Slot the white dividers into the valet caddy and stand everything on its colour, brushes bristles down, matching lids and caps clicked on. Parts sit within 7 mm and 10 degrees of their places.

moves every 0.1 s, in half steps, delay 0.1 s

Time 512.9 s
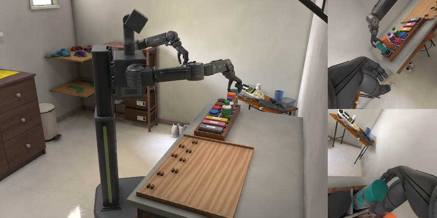C522 R611645692500600500591500541063t512501605i520577605m505577605r491535550l482534546e541597624 L533615755500600499419501558015t513475605i520447605m505446605r491466555l482467550e446593787

R496466497
R495438494r500500504l501499503
R489414485e499454485
R476400463r500500501e504440452
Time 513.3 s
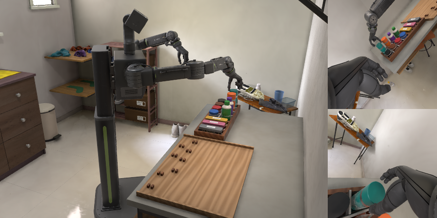C522 R611640692500600500591500541063t512501605i520577605m505577605r491534555l482533549e541595624 L533615755500600499419501558015t513475605i520447605m505446605r491466555l482467550e446593787

R461400437e501428413
R445416411e498436379
R433434390500500500500
R426454380
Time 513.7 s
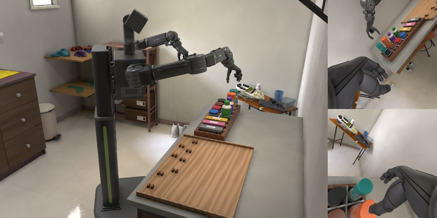C522 R604624680501600500591499541063t512501605i520577605m505577605r492534555l482533550e541582606 L533615755500600499419501558015t513475605i520447605m505446605r491466555l482467550e446594787

R423466375
R425474378
R427478384e459484376
R440482407e464490404
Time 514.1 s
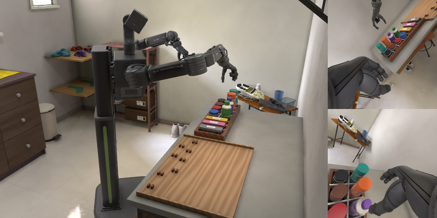C522 R593619661501600501591499541063t512501605i520577605m505577605r492534555l482533550e536578583 L533615755500600499419501558015t513475605i520447605m505446605r491466555l482467550e446594787

R457488432
R475494461
hold
hold
